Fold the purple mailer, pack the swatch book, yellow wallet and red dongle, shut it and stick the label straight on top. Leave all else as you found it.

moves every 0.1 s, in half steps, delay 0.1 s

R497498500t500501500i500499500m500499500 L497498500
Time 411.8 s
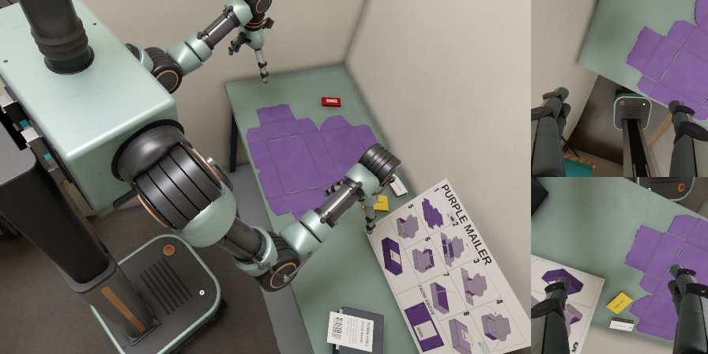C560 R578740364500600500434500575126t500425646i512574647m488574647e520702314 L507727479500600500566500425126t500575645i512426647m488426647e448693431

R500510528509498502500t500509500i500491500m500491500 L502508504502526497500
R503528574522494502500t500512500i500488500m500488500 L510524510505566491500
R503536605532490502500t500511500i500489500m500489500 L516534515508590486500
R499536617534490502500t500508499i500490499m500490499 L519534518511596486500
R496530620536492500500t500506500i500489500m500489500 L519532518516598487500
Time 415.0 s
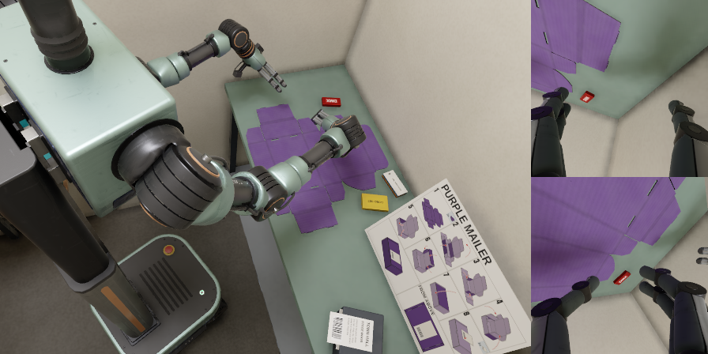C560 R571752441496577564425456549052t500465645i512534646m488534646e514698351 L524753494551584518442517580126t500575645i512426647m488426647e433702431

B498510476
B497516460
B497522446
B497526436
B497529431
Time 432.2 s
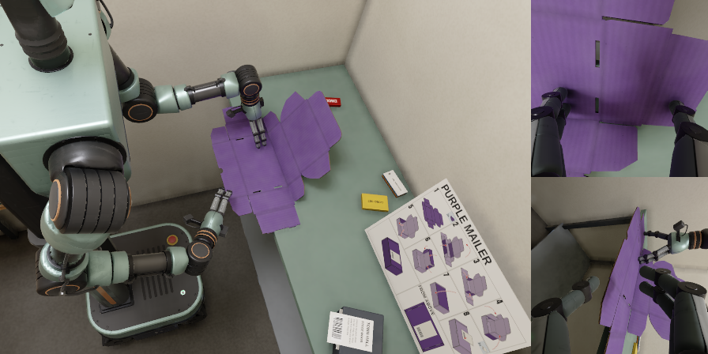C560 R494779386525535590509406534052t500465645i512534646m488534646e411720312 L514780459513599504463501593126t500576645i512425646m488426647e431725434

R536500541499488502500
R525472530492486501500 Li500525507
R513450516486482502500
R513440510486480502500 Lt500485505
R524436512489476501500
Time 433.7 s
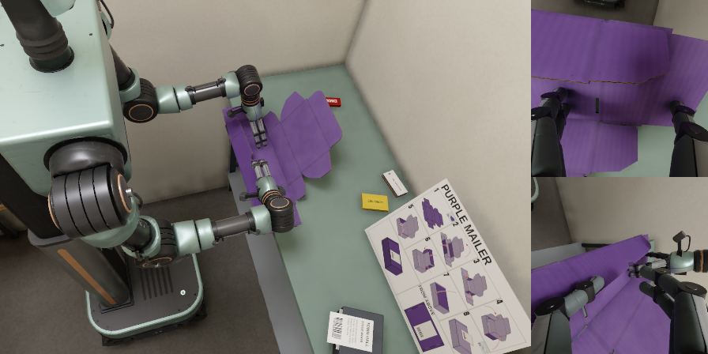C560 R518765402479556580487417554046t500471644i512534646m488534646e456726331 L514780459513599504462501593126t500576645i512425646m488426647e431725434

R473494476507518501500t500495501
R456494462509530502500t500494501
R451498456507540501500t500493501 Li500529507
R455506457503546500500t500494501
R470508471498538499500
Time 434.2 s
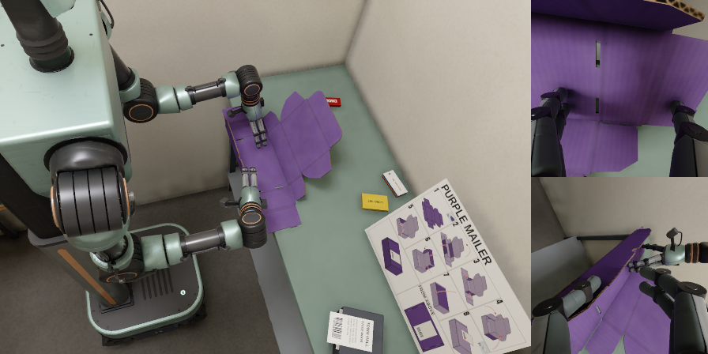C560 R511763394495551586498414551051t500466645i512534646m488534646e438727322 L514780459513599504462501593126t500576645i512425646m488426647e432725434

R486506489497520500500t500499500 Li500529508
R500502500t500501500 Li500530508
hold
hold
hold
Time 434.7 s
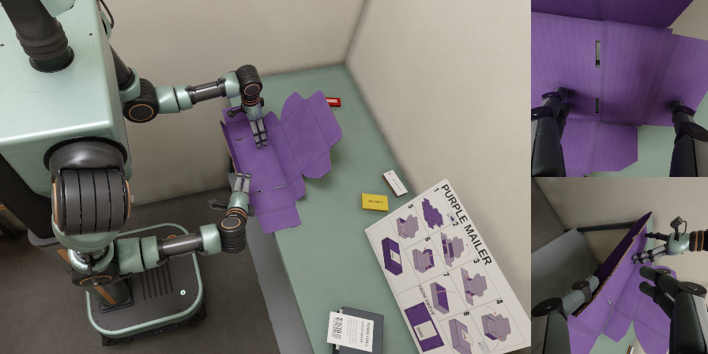C560 R507764390510552585507415552053t500464646i512534646m488534646e425725319 L514780459513599504462501593126t500576645i512425646m488426647e431725434

Lt500483505i500531507
R502500501
hold
R500500503
R500500503 Lt500483506
Li500531507
R503502502500500503500
R508508499497508520500 Li500532507
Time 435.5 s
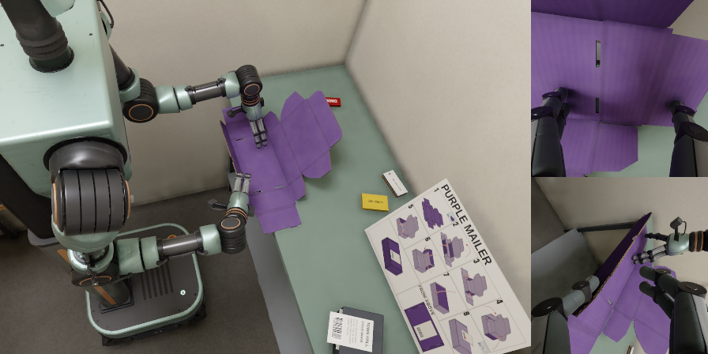C560 R507764390510552585507415552053t500464646i512534646m488534646e425725319 L514780459513599504462501593126t500576645i512425646m488426647e431725434

R515516497492514539500
R518522497488516547500
R519522495488518547500
R519522495490518548500
R518520497489516550500 Li500532507
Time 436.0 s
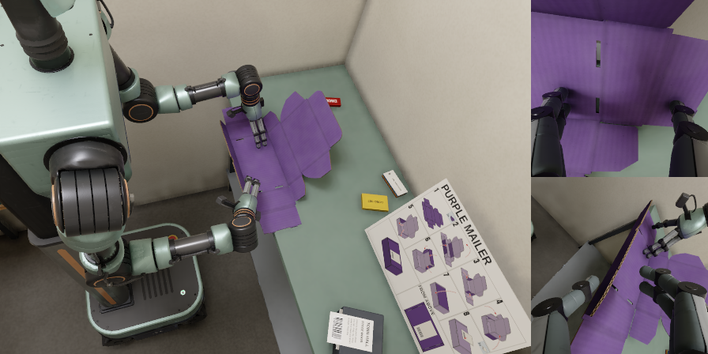C560 R510768388502560580539425554053t500464646i512534646m488534646e433727319 L515780459513599504462501593126t500576645i512425646m488426647e431725434

R517520495487516548500
R517522495488518547500
R518522497490518548500
R521520496490518548500 Li500533507
R525514497490514541500 Lt500483505
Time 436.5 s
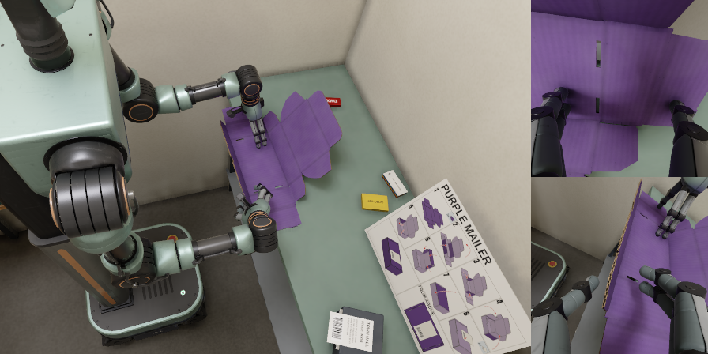C560 R514774386486564575575457551053t500464646i512534646m488534646e447728319 L515780459513599504462501593126t500576645i512425646m488426647e431725434

R530508501492512532500
R541496510495508519500
R548486520497502508500
R547482535
R537484547500500500500
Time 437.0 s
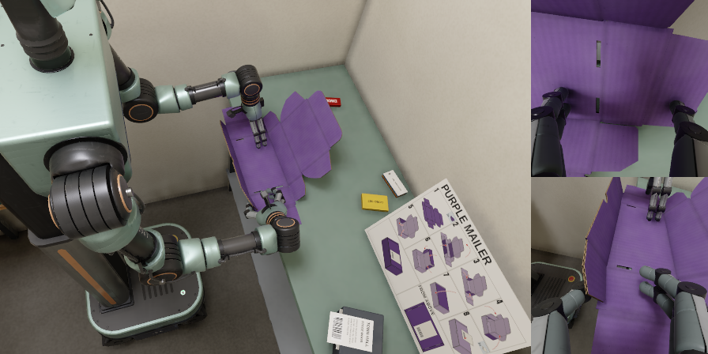C560 R523775387476564573587480545054t500463646i512534646m488534646e462726322 L515780459513599504462501593126t500576645i512426646m488426647e431725434

R521486557504500501500t500503499
R503492561510500503500
R485500557518500507500 Lt500482506
R470508550522502507500t500503499
R457516538516502505500t500502500
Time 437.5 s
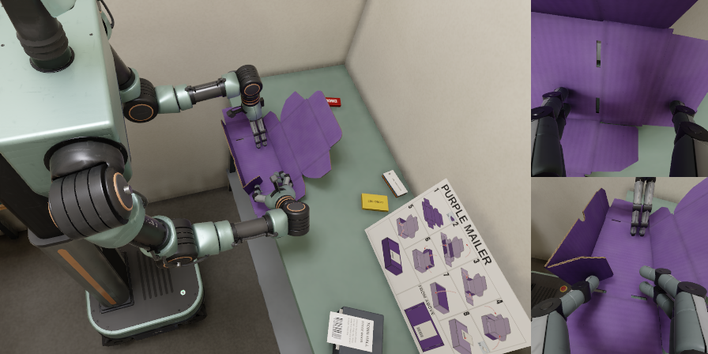C560 R526772401474557578587479544052t500465645i512534646m488534646e467724331 L515780459513599504462501593126t500576645i512426646m488426647e431725434

R453518524510500503500 Li500534507
R472510513
Rt500498500
R499502502t500497501
hold
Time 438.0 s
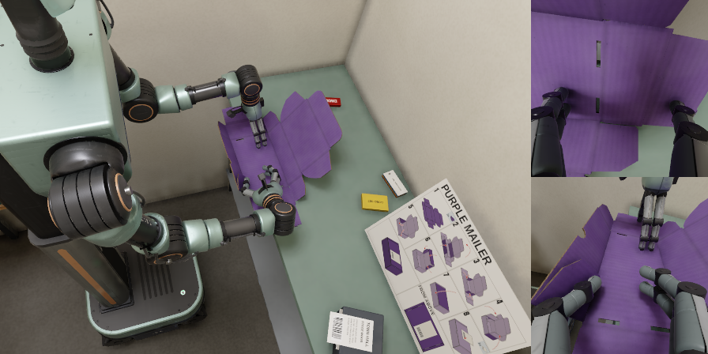C560 R518774406473549583588477542050t500467645i512534646m488534646e462725332 L515780459513599504462501593126t500576645i512426646m488426647e431725434

Rt500497501
R506498499498500499500
R525480492491500498500t500497500
R546458478485502496500t500497500
R558454462481504498500t500498500
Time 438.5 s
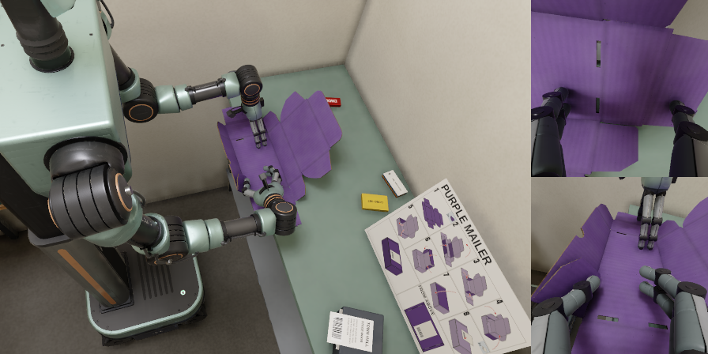C560 R520773405474552581588478543052t500465646i512534646m488534646e463725332 L515780459513599504462501593126t500576645i512426646m488426647e431725434

R566458450479506501500t500501500
R574474452480510509500t500501500
R586486459483516518500
R596500472487522526500 Li500535507
R596512485488526528500
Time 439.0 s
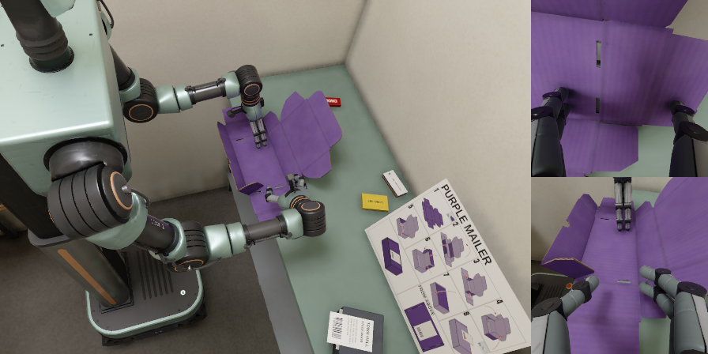C560 R538764393476564573592490538053t500464646i512534646m488534646e477721327 L515780459513599504462501593126t500576645i512426647m488426647e431725434

R567530500483526525500
R528544512479524519500
R492548517489518517500
R470540512503510512500 Lt500481505
R462528500506502505500
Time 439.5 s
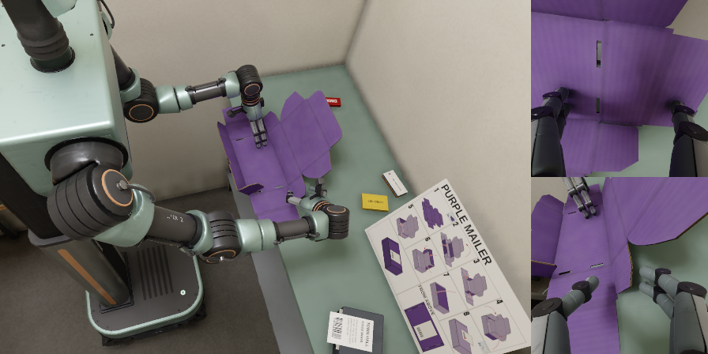C560 R552772392477567570597514518053t500464646i512534646m488534646e492712330 L515780459513599504462501593126t500576645i512426647m488426647e431725434

R458514489505496497500
R461506484506492489500 Lt500481506
R466504485504490488500
R471504492504488488500i500498500
R474504497506486487500i500497500
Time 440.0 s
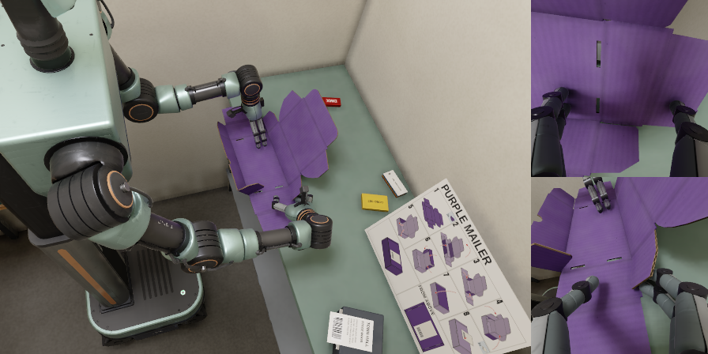C560 R542776389477564573597510522054t500464646i512537647m488534646e481719326 L515780459513599504462502593126t500576645i512426647m488426647e431725434

R476502501506486487500
R477500507504486485500i500496500 Lt500480506
R471496520504488485500i500495500
R465494534504490488500
R474492548503492492500
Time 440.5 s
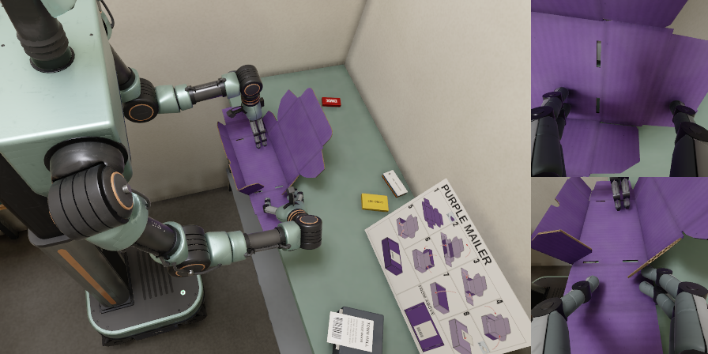C560 R535776390477564573594496533054t500464646i512536647m488534646e474722326 L515780459513599504462502593126t500576645i512426647m488426647e431725434

R487490558504496498500
R495488557512498502500i500498499
R500488554519498505500
R506494551516500505500 Lt500479507
R508500545509500505500i500502500
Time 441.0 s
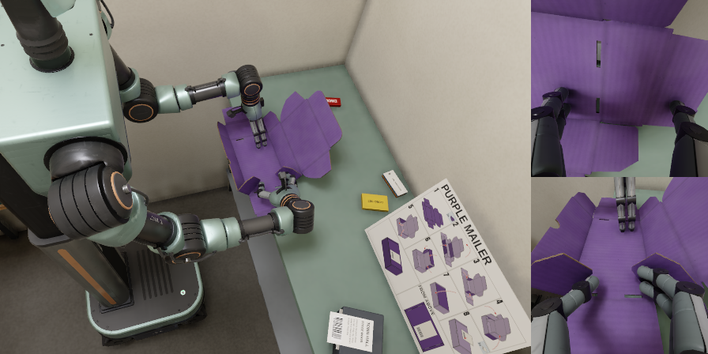C560 R531774404475557578593491536051t500464646i512531646m488534646e473721333 L515780459513599504462502593126t500576645i512426647m488426647e431725434

R510506536500500500500i500503501
R513508526492500497500 Li500536507
R509506515 L478544495
Ri500501500m500502501
Lt500480506
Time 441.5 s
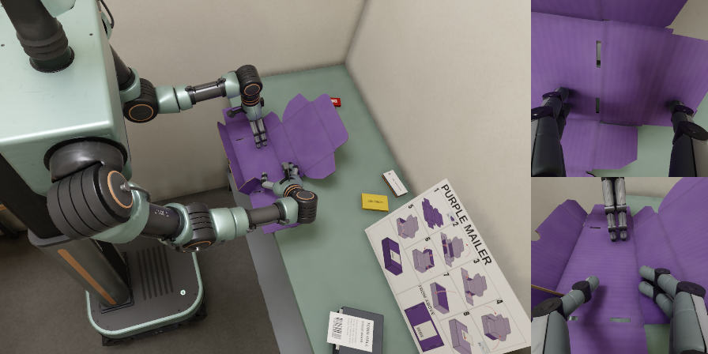C560 R533774411475557578593491536052t500464646i512534647m488533646e478718338 L514780459513599504462501593126t500576646i512426646m488426647e431725434

R500500500
R498488499504500501500
R497472498510500503500
R495446493511500506500
R497426488508500503500m500501500
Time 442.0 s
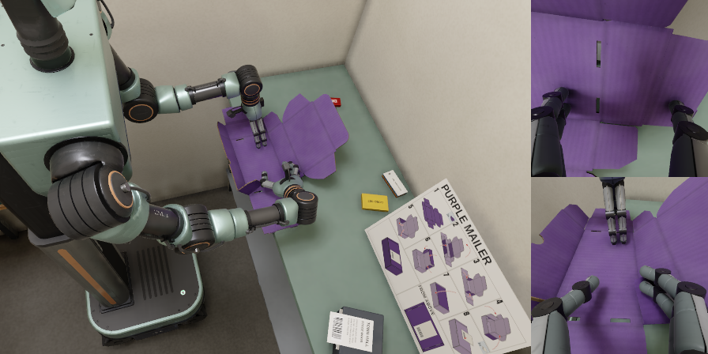C560 R533772411474554580593491536053t500464646i512534647m488534647e477719337 L514780459513599504462501593126t500576646i512426647m488426647e431725434

R500438464497502500500
R506466438484504500500 Lt500481505
R510488413477504500500m500500499
R513502410477502500500
R509506441484502500500m500499500
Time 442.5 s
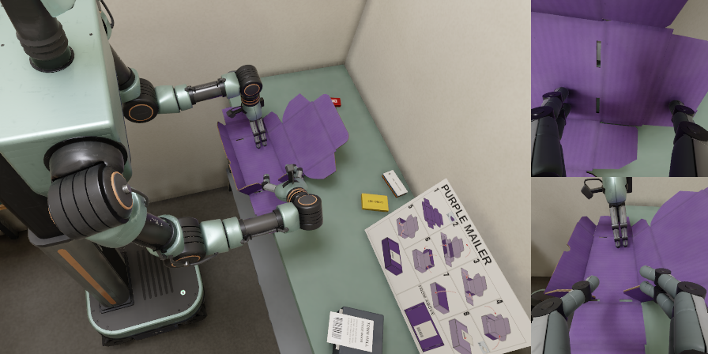C560 R533759398476559577594494534053t500464646i512534647m488535647e472722329 L514780459513599504462501593126t500576645i512426647m488426647e431725434

R505502481
Lt500481506
hold
R499500504
hold
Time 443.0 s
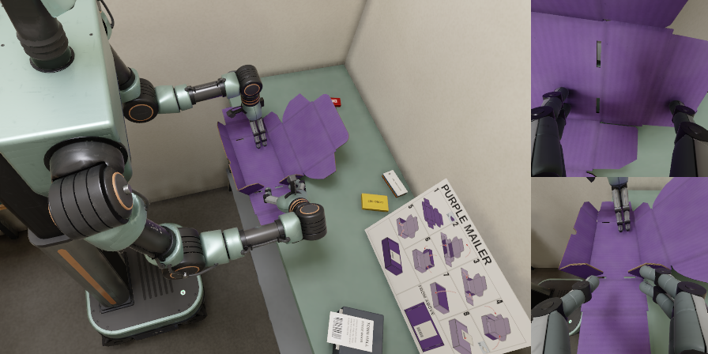C560 R534760389477564573594496534053t500464646i512534647m488534647e472723324 L514780459513599504462501593126t500576645i512426647m488426647e431725434

R496510499506506489500
R489526491520518472500
R479532478530526460500
R475522467528530456500
R471510456522534456500
